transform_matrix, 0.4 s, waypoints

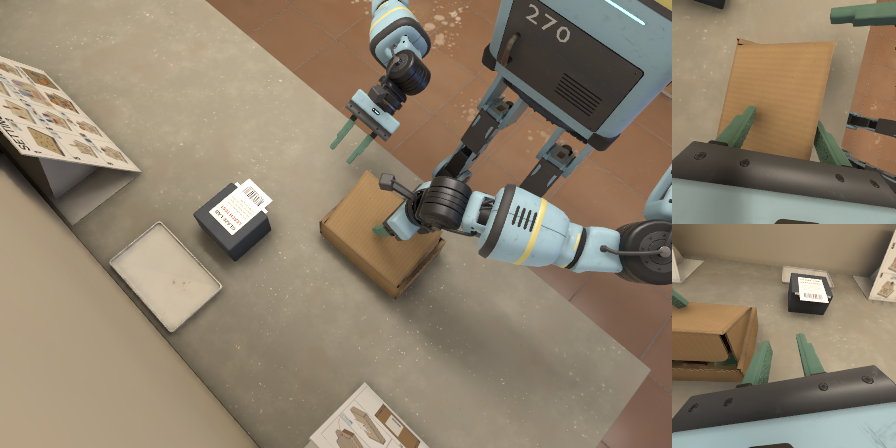R 446 -213 126, 87 0 -48, 16 -94 30, 35. L 475 -37 118, 2 -42 -91, -100 -6 1, 77. Base. Camera 847 171 1039, -28 -28 -92, -72 69 1
right matrix: 0.456 0.163 0.875 0.446 0.340 -0.941 -0.002 -0.213 0.823 0.298 -0.484 0.126; gripper: 0.035
left matrix: 0.060 -0.998 0.016 0.475 -0.906 -0.062 -0.419 -0.037 0.419 0.010 -0.908 0.118; gripper: 0.077
base: 0.000 0.000 0.000

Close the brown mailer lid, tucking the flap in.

right matrix: 0.258 0.319 0.912 0.505 0.780 -0.625 -0.003 -0.249 0.570 0.712 -0.410 0.116
left matrix: 0.007 -0.993 0.120 0.467 -0.910 -0.056 -0.412 -0.037 0.415 -0.106 -0.903 0.101; gripper: 0.107
